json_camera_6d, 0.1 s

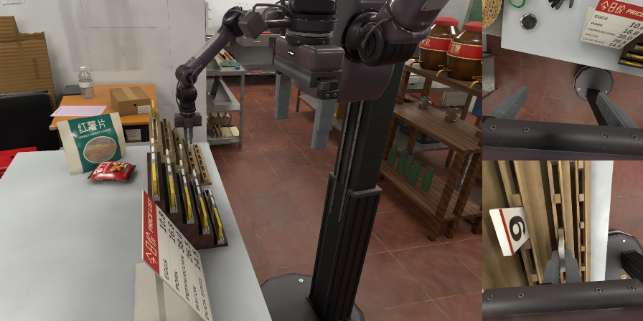R -225 -84 1534, -4 89 46, 97 -8 22, 7. L 87 -54 540, -3 89 46, -34 -44 83, 110. Base. Camera 743, 3 -89 -46
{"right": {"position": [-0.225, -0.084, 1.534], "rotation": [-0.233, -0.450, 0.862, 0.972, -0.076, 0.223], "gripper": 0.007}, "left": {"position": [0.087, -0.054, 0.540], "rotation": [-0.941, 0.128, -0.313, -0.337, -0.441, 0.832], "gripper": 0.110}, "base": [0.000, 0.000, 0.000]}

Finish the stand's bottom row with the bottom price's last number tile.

{"right": {"position": [-0.225, -0.086, 1.534], "rotation": [-0.233, -0.451, 0.862, 0.972, -0.075, 0.224], "gripper": 0.000}, "left": {"position": [0.087, -0.054, 0.540], "rotation": [-0.941, 0.127, -0.314, -0.337, -0.441, 0.832], "gripper": 0.110}, "base": [0.000, 0.000, 0.000]}
